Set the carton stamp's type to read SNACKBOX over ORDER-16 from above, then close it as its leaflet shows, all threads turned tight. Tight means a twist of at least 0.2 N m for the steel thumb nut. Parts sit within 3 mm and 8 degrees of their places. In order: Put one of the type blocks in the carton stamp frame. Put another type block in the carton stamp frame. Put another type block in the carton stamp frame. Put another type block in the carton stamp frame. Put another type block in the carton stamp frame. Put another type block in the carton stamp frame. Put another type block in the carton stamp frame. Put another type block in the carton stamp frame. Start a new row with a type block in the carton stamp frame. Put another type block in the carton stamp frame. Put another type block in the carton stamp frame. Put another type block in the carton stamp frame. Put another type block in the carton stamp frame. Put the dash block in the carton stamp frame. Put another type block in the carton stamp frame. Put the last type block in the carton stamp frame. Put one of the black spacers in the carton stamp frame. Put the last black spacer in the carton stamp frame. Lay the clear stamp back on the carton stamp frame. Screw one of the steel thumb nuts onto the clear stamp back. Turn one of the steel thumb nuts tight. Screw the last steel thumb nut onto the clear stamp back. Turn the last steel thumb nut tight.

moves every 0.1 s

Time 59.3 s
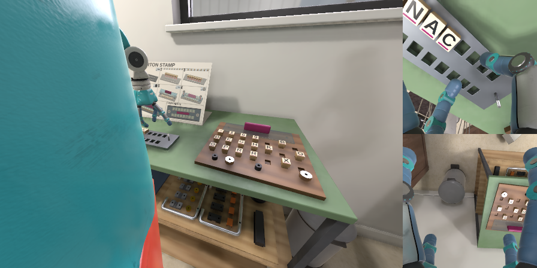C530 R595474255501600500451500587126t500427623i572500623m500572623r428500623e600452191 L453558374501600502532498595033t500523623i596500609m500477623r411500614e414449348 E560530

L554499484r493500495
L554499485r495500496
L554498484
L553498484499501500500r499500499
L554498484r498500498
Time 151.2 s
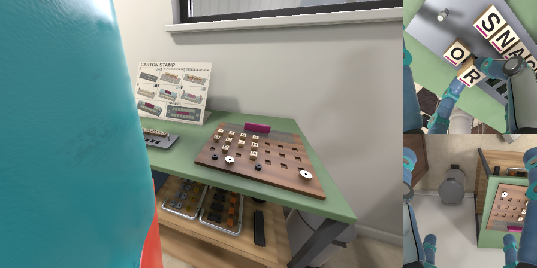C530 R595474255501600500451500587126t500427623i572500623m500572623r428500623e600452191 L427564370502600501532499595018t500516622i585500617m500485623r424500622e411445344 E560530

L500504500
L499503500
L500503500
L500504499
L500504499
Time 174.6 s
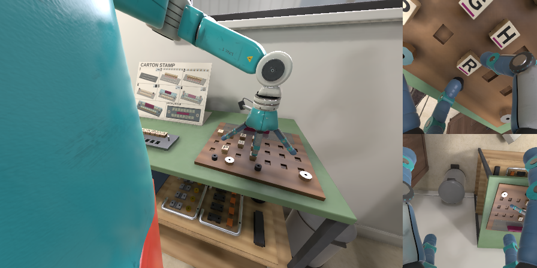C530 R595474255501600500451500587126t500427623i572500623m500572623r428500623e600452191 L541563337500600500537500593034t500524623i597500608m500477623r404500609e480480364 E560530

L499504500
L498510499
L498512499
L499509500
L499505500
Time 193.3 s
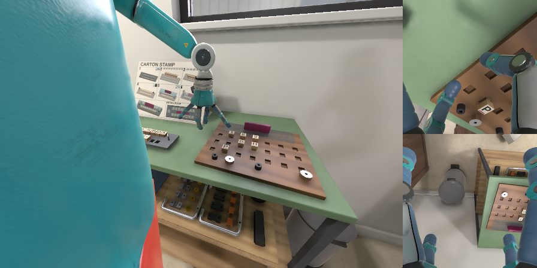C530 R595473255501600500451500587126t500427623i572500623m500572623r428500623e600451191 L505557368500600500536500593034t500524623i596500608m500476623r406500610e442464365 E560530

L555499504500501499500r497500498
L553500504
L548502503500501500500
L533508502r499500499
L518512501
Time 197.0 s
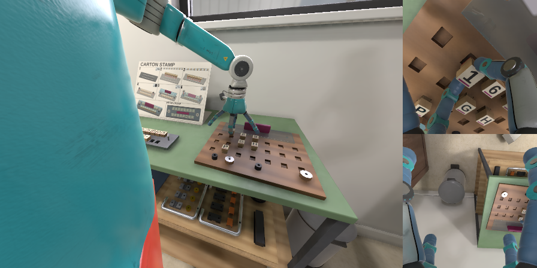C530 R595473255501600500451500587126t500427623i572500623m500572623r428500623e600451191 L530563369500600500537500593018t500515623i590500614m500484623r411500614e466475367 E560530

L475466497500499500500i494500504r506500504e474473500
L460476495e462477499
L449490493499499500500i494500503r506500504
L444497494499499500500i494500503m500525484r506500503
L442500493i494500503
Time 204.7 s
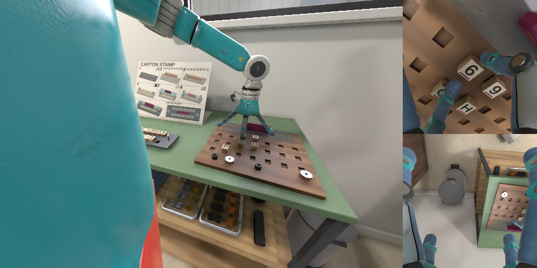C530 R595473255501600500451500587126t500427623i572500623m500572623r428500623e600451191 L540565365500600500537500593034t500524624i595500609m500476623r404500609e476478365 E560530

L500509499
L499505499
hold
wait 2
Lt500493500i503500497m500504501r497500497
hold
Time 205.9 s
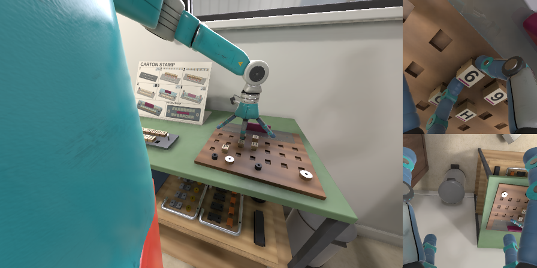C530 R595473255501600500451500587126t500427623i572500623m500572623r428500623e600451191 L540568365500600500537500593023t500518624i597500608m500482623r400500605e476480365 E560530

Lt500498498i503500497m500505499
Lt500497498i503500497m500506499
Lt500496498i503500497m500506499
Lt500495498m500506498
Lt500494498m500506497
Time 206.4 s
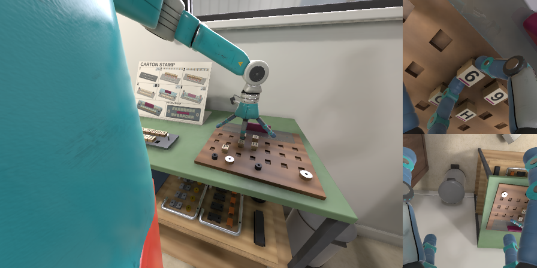C530 R595473255501600500451500587126t500427623i572500623m500572623r428500623e600451191 L540568365500600500537500593021t500517623i600500604m500483624r399500604e476480365 E560530

Lt500498499i496500504r505500505
L500498500t500492496i494500506m500516492r506500506
Lt500486492i494500506m500524486r506500506
L499497500t500483491i494500505m500526485r506500505
L499495500i494500505m500525485r506500505
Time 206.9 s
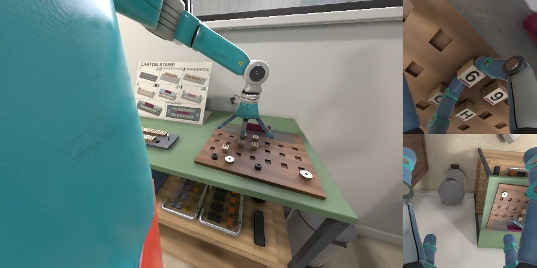C530 R595473255501600500451500587126t500427623i572500623m500572623r428500623e600451191 L540567365500600500537500593018t500517623i595500610m500485623r405500610e476479365 E560530

L499490500i494500505r506500504
L498483500i495500504r505500504
L491472499i495500504r505500504
L481466497i495500504r506500504
Re500499500 L465475497500499500500e466477504
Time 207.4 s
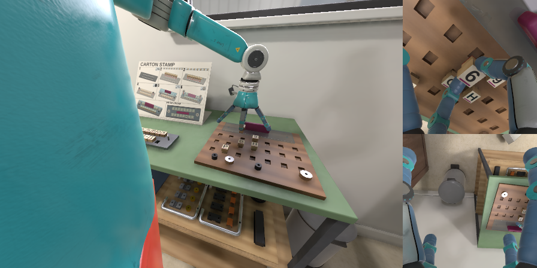C530 R595473255501600500451500587126t500427623i572500623m500572623r428500623e600451191 L536557365500600500537500593018t500517623i587500616m500485623r413500616e470473366 E560530

L453488496e459479502
L447496496500499500500m500524486r505500503
L447498495500499500500r506500503
L447499495500499500500
L446500496500499500500
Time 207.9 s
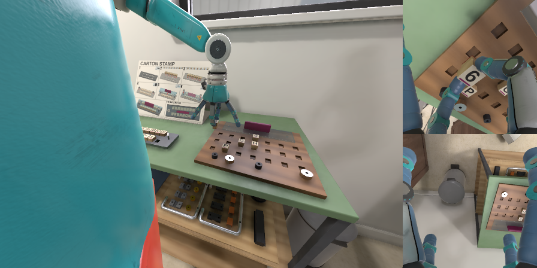C530 R595472255501600500451500587126t500427623i572500623m500572623r428500623e599450191 L510553363500600500535499593018t500517623i585500617m500485623r421500620e447463365 E560530

L447499496499499500500r503500501
L447499496499499500500
L447499495500498501500e462480483
L447499495
L447500496500499500500
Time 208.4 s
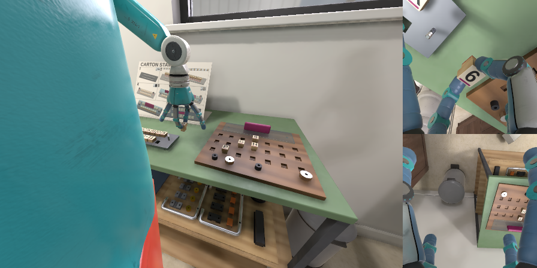C530 R595473255501600500451500587126t500427623i572500623m500572623r428500623e600451191 L482554361500600500533500594018t500517623i585500617m500485623r424500621e425455357 E560530

L448502496499499500500
L453508496
L461515497
L477519498
L491518500
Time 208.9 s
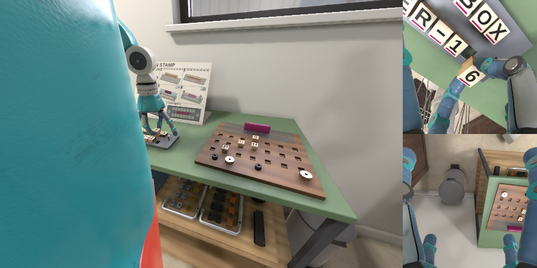C530 R595474255501600500451500587126t500427623i572500623m500572623r428500623e600451191 L460560359500600500532500595018t500517623i585500617m500485623r424500621e416450350 E560530

L499511500
hold
hold
hold
Lt500483490i503500497r494500497
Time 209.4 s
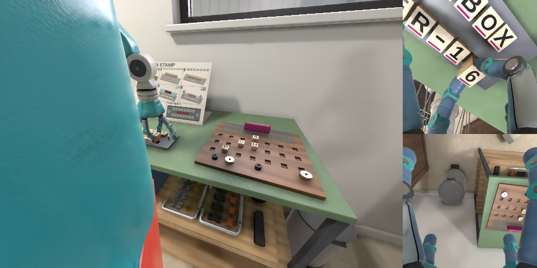C530 R595474255501600500451500587126t500427623i572500623m500572623r428500623e600451191 L460563359500600499532500595018t500517623i585500617m500485623r424500621e417452351 E560530

Lr493500496
hold
Li507500495m500524486
Li509500493
Lt500484491r499500500
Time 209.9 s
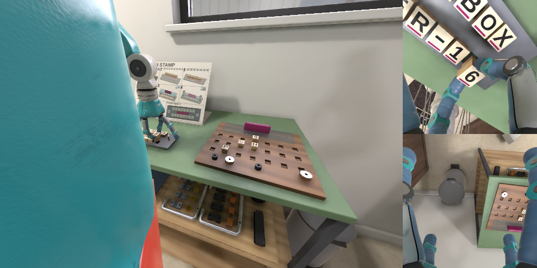C530 R595474255501600500451500587126t500427623i572500623m500572623r428500623e600451191 L460563359500600499532500595018t500516622i591500612m500485623r418500618e417452351 E560530

Li505500495
Li504500496
hold
hold
L499500499
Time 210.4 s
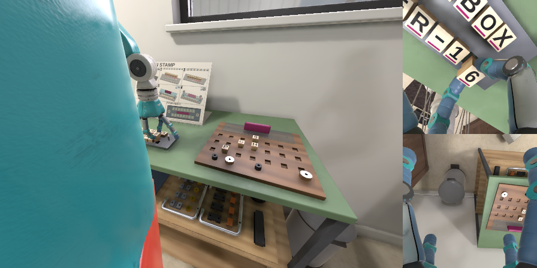C530 R595474255501600500451500587126t500427623i572500623m500572623r428500623e600451191 L460563359500600500532500595018t500516622i597500607m500485623r417500618e417452351 E560530

L499503499498499499500
L499504500
L500504500
L500504500
L499504500
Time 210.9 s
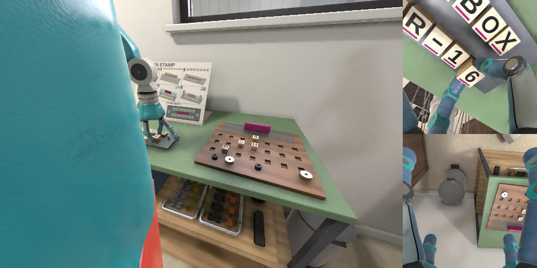C530 R595474255501600500451500587126t500427623i572500623m500572623r428500623e600451191 L460566359501600498532502595018t500516622i597500607m500485623r417500618e418453352 E560530

L499503500
L500503499
L500504499
L499504500
L499503500
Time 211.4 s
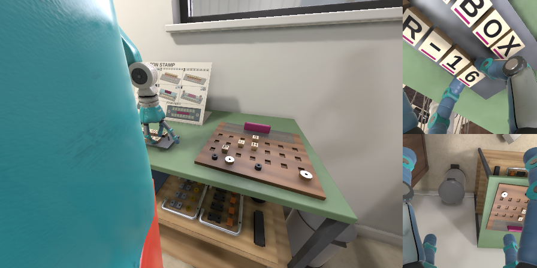C530 R595474255501600500451500587126t500427623i572500623m500572623r428500623e600451191 L460568359501600498532502595018t500516622i597500607m500485623r417500618e420454354 E560530

hold
hold
hold
L500498500t500492496m500513494
Lt500501500i499500500m500501500
L500497500t500502500i499500500m500499500
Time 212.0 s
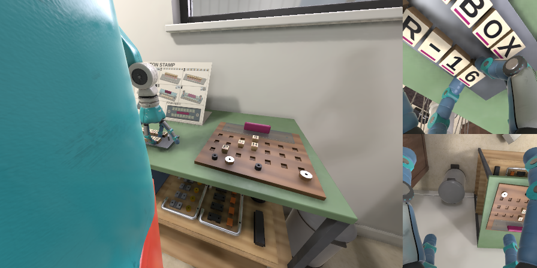C530 R595474255501600500451500587126t500427623i572500623m500572623r428500623e600451191 L460568359501600498531502595020t500517623i596500608m500484624r417500618e420455354 E560530

L499496500t500502500i501500500m500497500
L499492500t500503499i503500498m500496499
L500485500t500505500i502500499m500493499r496500498
L501476503i499500501r492500495
L502471507t500502501i501500499m500496500r490500493
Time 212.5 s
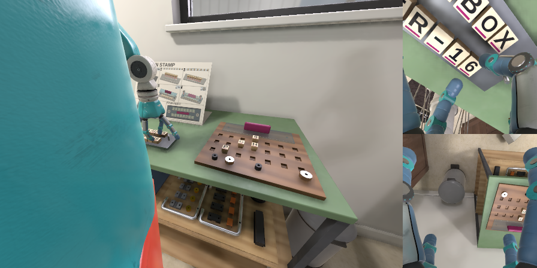C530 R595474255501600500451500587126t500427623i572500623m500572623r428500623e600451191 L460563360501600498531502595031t500523623i596500609m500478623r413500616e417451351 E560530

L503478512r492500494
L504491514499501500500i501500499r494500495
L504498510
hold
L499499500r498500498
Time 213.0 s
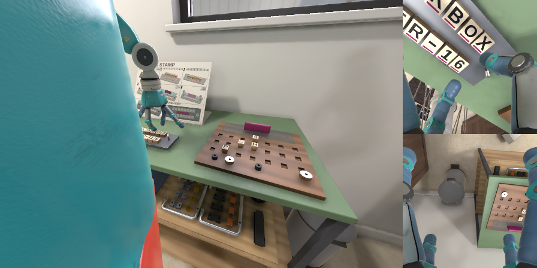C530 R595474255501600500451500587126t500427623i572500623m500572623r428500623e600451191 L462557365501600497532503595033t500523623i595500609m500477623r406500610e416450349 E560530

hold
L499499500t500501500
Lt500508502i498500501m500493502r501500500
Lt500523505i491500507m500477505r508500506
Lt500537503i483500511m500461503r516500511
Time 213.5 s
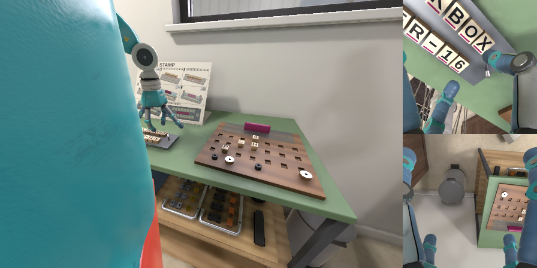C530 R595474255501600500451500587126t500427623i572500623m500572623r428500623e600451191 L462557365501600497532502595048t500531626i591500613m500470625r409500613e416450349 E560530

Lt500538499i482500510m500458498r518500510
Lt500530495i487500506m500470495r513500506
Lt500516496i494500502r506500502
Li500500499r500500499
Li502500498m500497499r497500498
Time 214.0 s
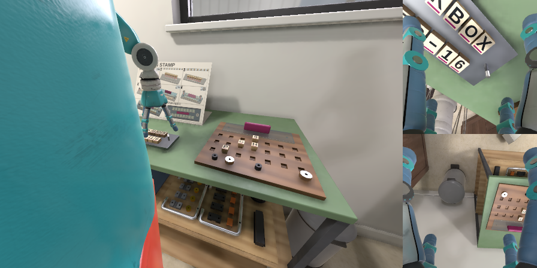C530 R595474255501600500451500587126t500427623i572500623m500572623r428500623e600451191 L462557365501600497532502595126t500572624i570500626m500429624r431500626e416450349 E560530

L499497500t500496499i499500497m500503499r501500497
L499490500t500488500i492500497m500512500r508500497
L501484498t500488500
L511485493500502500500t500489500m500511500
L522490488500506500500t500493500i492500499m500511500r508500499
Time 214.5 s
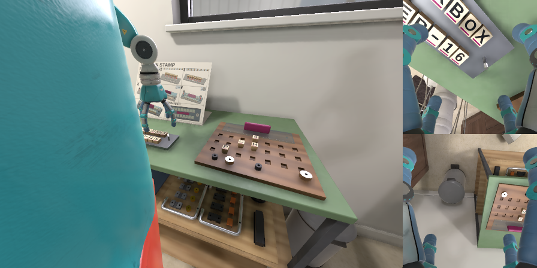C530 R595474255501600500451500587126t500427623i572500623m500572623r428500623e600451191 L463553364501600497533502594107t500560624i560500624m500440623r440500624e414448348 E560530

L530496483501511500500t500494500i489500500m500511500r511500500
L533501481501515500500t500495500i489500500m500511500r511500500
L533503480501517500500t500494500i489500500m500511500r511500500
L533503481501517500500t500493500i489500500m500511500r511500500
L534503480500517500500t500493500i489500500m500512500r511500500
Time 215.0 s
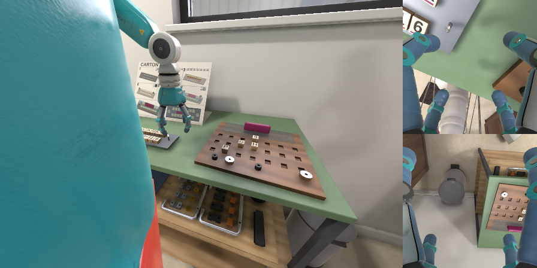C530 R595474255501600500451500587126t500427623i572500623m500572623r428500623e600451191 L480553354500600498557501582082t500551624i546500623m500456623r454500623e424455356 E560530

L534502481500517500500t500492500i488500500m500512500r512500500
L533503480501517499500t500492500i488500500m500512500r512500500e531515516
L533503480501517499500t500491500i488500500m500513500r512500500
L533502480501517500500t500488500i487500500m500513500r513500500
L533503481501517500500t500487500i487500500m500506500r513500500
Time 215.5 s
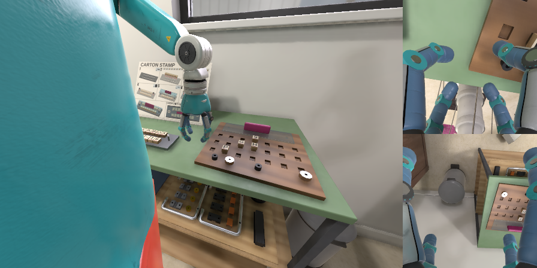C530 R595474255501600500451500587126t500427623i572500623m500572623r428500623e600451191 L499555344500600499580500561051t500538624i529500624m500473624r471500624e441464364 E560530

L532508482501515500500t500487499i494500499m500506499r506500499
L527513484500513500500t500487499i495500499m500504499r506500499
L518516489500508499500t500495498i492500497m500510497r508500497
L509516494t500497500i498500500m500502500r502500500
L502510497t500498499i496500499m500503499r503500499
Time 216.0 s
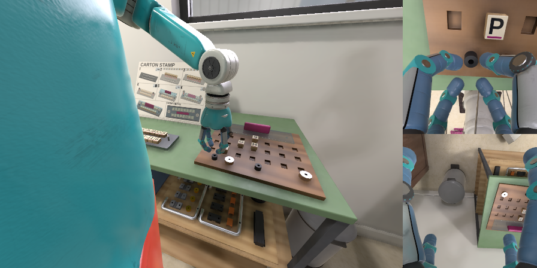C530 R595474255501600500451500587126t500427623i572500623m500572623r428500623e600451191 L511563337500600500589500545028t500523622i519500622m500482622r482500622e456473367 E560530

L500502499500500500500t500491497i490500495m500510495r510500495
Lt500500501i500500501m500500501r500500501
Lt500496498i493500497m500507497r508500497
L499500500t500504502i506500503m500494503r494500503
L499504500t500501501i505500502m500494502r494500502
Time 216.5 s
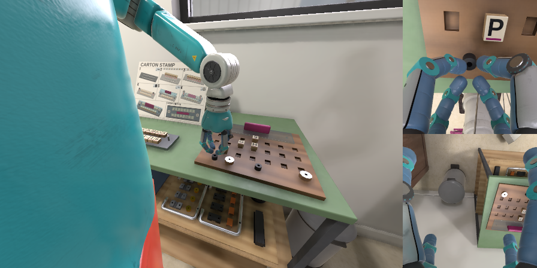C530 R595474255501600500451500587126t500427623i572500623m500572623r428500623e600451191 L511564337500600500589500545019t500519621i514500621m500487620r487500621e456474367 E560530

L499509500
L499511500t500500501r496500501
L499511500e505505500
L500506500
Li501500500
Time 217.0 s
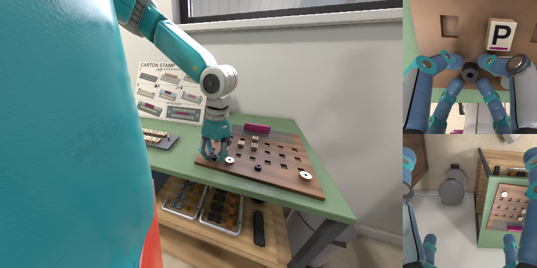C530 R595474255501600500451500587126t500427623i572500623m500572623r428500623e600451191 L511569337500600500590500545027t500520623i520500623m500480623r480500623e458477367 E560530

L499499500
hold
Lt500495500i496500500m500504500r504500500
Lm500505500
Lt500495500i495500500r504500500
Lt500494500i495500500m500505500r505500500
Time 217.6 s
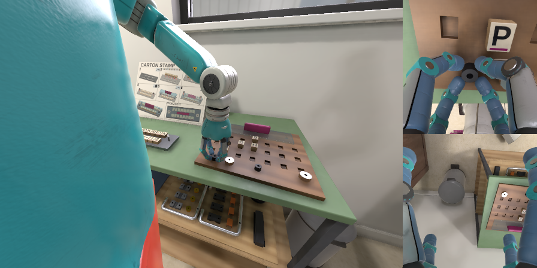C530 R595474255501600500451500587126t500427623i572500623m500572623r428500623e600452191 L511569337500600500589500545019t500516623i517500623m500484623r483500623e458477367 E560530

Lt500495500i495500500m500505500r505500500
Lt500495500i495500500m500505500r505500500
Lt500500499i495500500m500500499r501500500
Lt500495498i495500498m500506497r505500498
Lt500489494i486500492m500515492r514500492
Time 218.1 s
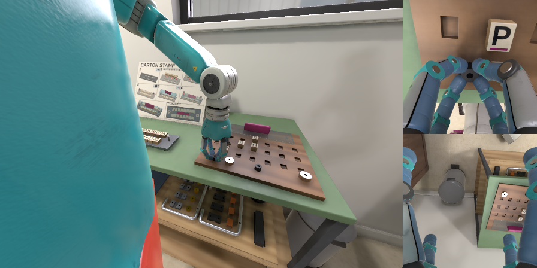C530 R595474255501600500451500587126t500427623i572500623m500572623r428500623e600451191 L511569337500600500589500545013t500512624i512500624m500486623r486500624e458476367 E560530

Lt500483491i479500486m500523487r522500486
Lt500487493i484500490m500519490r518500490
Lm500518490
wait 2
L500489500
L498479500
